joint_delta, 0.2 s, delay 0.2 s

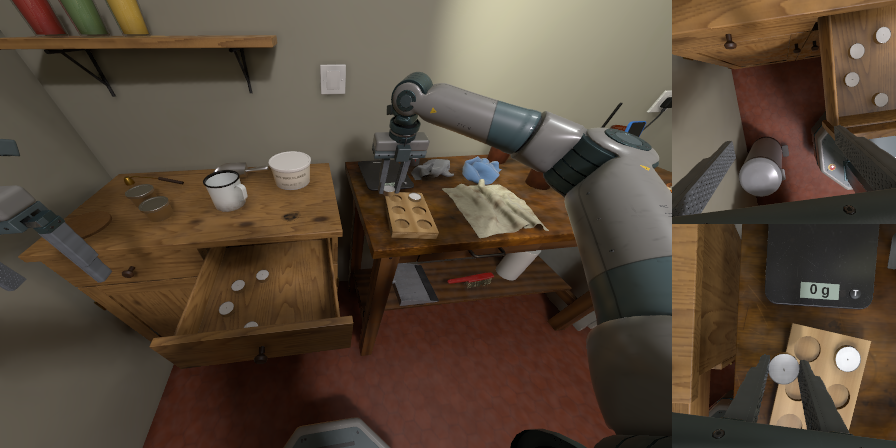R joints 96 38 -83 91 -92 96 -123, 688 -238 224, 14 -1 -99, -9 -100 0, 37. L joints 109 78 -84 123 107 -108 48, 423 438 266, 0 0 -100, 0 -100 0, 128. Torso joints 610. Base. Head -7 41. Camera 139 -9 590, 74 -9 -66, -12 -99 0

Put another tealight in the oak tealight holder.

R489518496463485487447497 B500500500
